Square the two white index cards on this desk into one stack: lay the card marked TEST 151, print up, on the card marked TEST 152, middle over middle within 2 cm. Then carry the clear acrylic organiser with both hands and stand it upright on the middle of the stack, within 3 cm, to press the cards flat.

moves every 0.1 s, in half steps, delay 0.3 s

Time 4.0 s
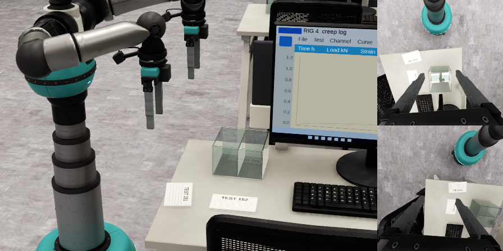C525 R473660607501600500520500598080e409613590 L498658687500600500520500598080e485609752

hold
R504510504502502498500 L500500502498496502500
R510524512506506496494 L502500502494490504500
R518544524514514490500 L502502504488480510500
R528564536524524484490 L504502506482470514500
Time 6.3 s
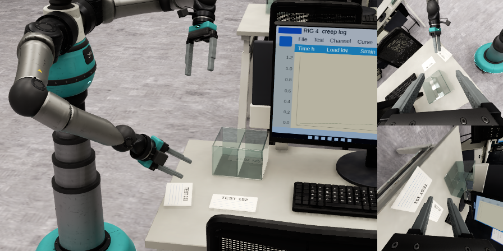C525 R491713638566562542552421533036e402635588 L502659689491578437426537557080e477626784

R500510500 L508502504478464518500
L510500504476462516500
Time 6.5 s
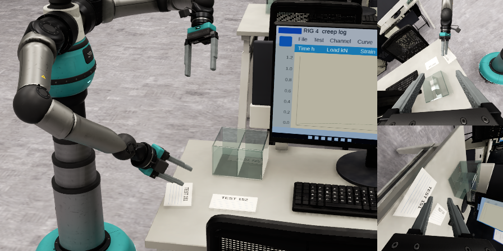C525 R492720639567561542552421533036e404642590 L503659690497570428415536538080e473628791

L510504506478462516500
L510504506478464516500
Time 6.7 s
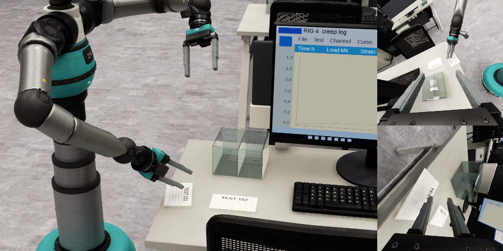C525 R492721639567561542552421533036e404643590 L504659690501565424410533527080e471630793

L510504506478464516500
L510506508478464516500
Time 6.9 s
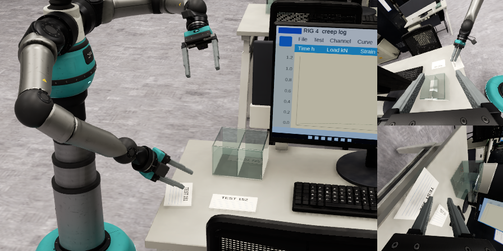C525 R492721639567562542552421533036e404643590 L505659691509558419405529511080e468631797

L510506508480466516500e480498518
L508506506484474514500
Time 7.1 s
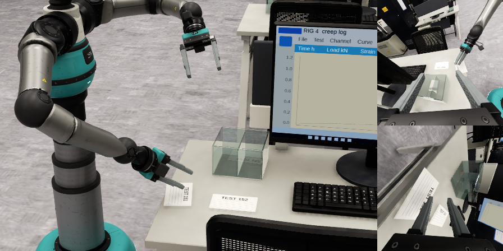C525 R492721639567562542552421533036e404643590 L506660691517552417403523495080e465632800

L506504504490484508500
L502504502496490504500
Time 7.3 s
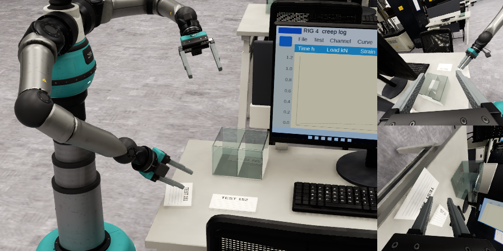C525 R492721639567562542552421533036e404643590 L507660692525547415403517480080e462633802

L500500500498496502500
L500500500
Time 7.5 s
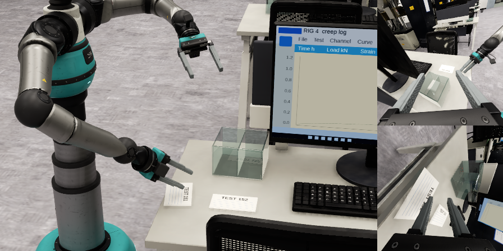C525 R492721639567562542552421533036e404643590 L508661693530543415405511472080e461633804

hold
hold
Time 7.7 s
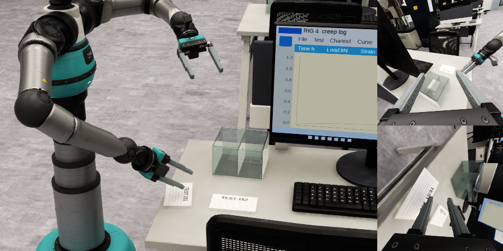C525 R492721639567562542552421533036e404643590 L508661693532543416406510469080e460633804

R500504500
R502508498
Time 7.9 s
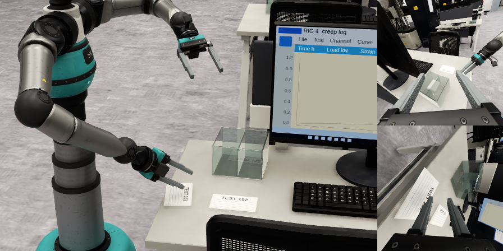C525 R492721639567562542552421533036e404643590 L508661693532543416405509469080e460633804

R502510498
R502510500
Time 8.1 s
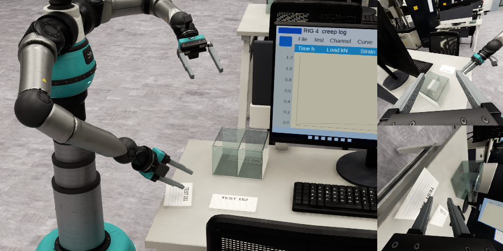C525 R492721639567562542552421533036e404643590 L508661693532543416405509469080e460633804

R502510500
R504510498
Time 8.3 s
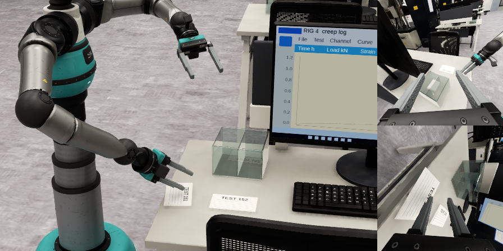C525 R492722639567562542552421533036e404644590 L508661693532543416405509469080e460633804

R502510498
R502506500
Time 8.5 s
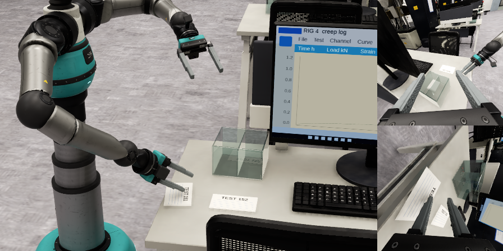C525 R492723639567562542552421533036e405644590 L508661693532543416405509469080e460633804

R500504500
R500504500
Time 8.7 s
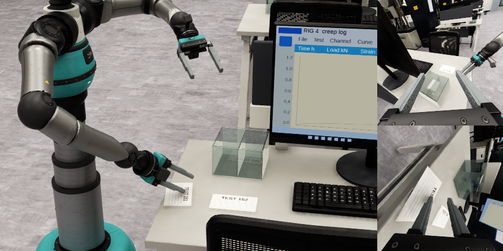C525 R493724638567562542552421533036e405645590 L508661693532543416405509469080e460633804

R500504500
R500504500
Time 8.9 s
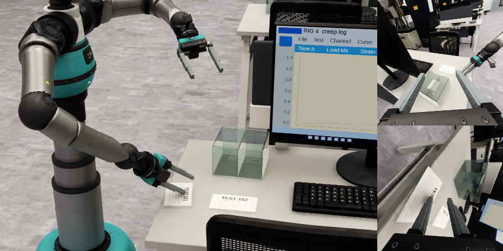C525 R493725639567562542552421533036e406645591 L508661693532543416405509469080e460633804

R500504500
R500500500
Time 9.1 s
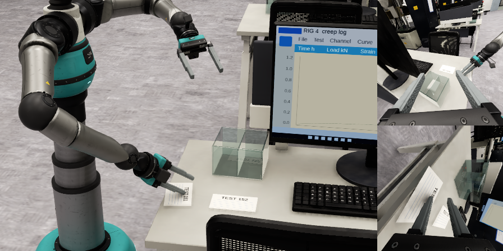C525 R493725639567562542552421533036e406646591 L508661693532543416405509469080e460633804

hold
hold
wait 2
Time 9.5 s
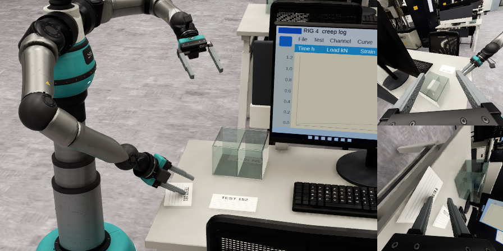C525 R493725638567562542552421533036e406646591 L508661693532543416405509469080e460633804

hold
R496502500
R492502500
R486502502
R482502504
R476502506
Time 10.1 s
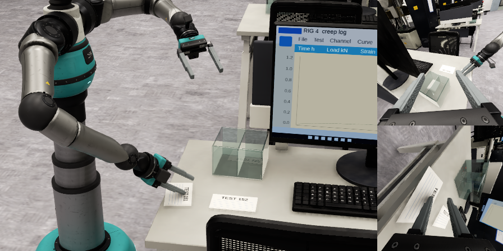C525 R493725638567562542552421533036e405646591 L508661693532543416405509469080e460633804

R474502506
R478502504
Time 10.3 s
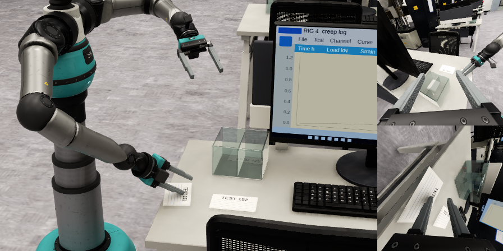C525 R491725639567561542552421533036e404646591 L508661693532543416405509469080e460633804

R482500504
R480494504
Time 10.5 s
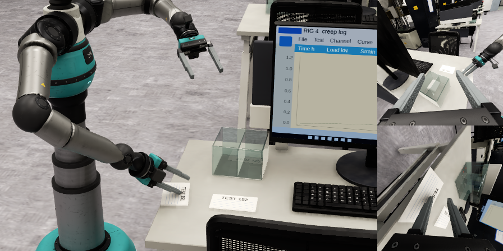C525 R489725639567562542552421533036e401647591 L508661693532543416405509469080e460633804

R478488504
R486484504
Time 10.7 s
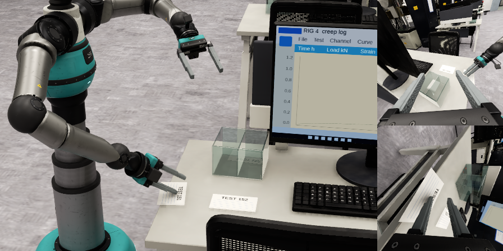C525 R486725640567562542552421533036e399647591 L508661693532543416405509469080e460633804

R496488504
hold
